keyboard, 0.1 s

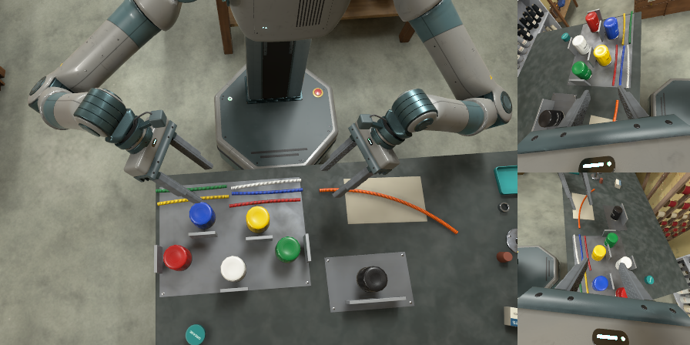R -133 841 230, 59 75 -29, -24 -18 -95, 74. L 178 940 261, -53 77 -35, -32 20 92, 67. Base. Camera 1089, 0 96 29, 100 0 0

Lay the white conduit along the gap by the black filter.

R> d8 f18 w7 i1 q3 j3 x9 L> a12 f6 w6 i1 e1 l3 x6
